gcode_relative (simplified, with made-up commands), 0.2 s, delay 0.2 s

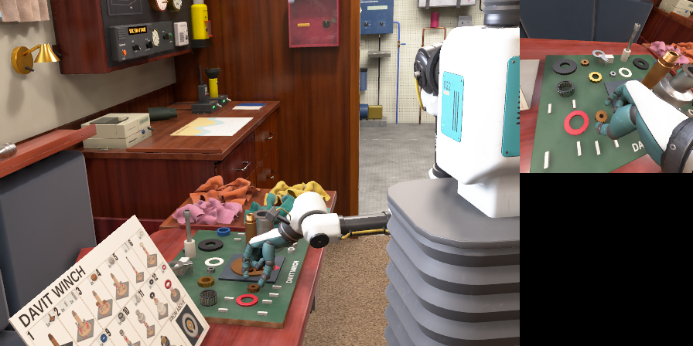R 406 -326 49, 32 25 -91, 62 -79 0, 25, tips 15 19 125, 15 74 125, 7 43 74, -10 40 66, -21 39 60. Base. Camera 450 894 677, -5 -96 -28, -100 7 -4

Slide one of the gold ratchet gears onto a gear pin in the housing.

G91 G1 X1.0 Y-0.4 Z-0.3 A0.0 B0.0 C0.0 S24.8
